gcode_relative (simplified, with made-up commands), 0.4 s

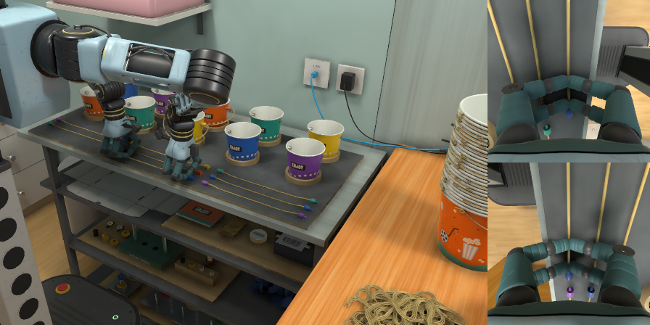R 316 -281 6, 0 9 -100, 100 0 0, 0, tips 19 -4 111, 19 7 112, -19 7 110, -19 -7 110. L 316 -63 6, 0 -9 -100, -100 1 0, 0, tips 19 4 111, 19 -7 111, -19 -7 109, -19 7 109. Base. Camera -575 -1010 707, 75 44 -50, 51 -86 1

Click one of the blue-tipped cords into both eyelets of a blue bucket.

T1 G91 G1 X1.6 Y2.4 Z28.5
T1 M100 (thumb) 0.0 -0.6 1.1
T1 M100 (index) 0.0 2.0 0.8
T1 M100 (middle) 0.0 1.2 0.9
T1 M100 (ring) 0.0 -1.0 0.9
T2 G91 G1 X1.4 Y-2.1 Z28.7 A0.0 B0.0 C0.3 S0.0
T2 M100 (index) 0.0 -1.2 0.6
T2 M100 (middle) 0.0 -1.1 0.5
T2 M100 (ring) 0.0 1.2 0.5
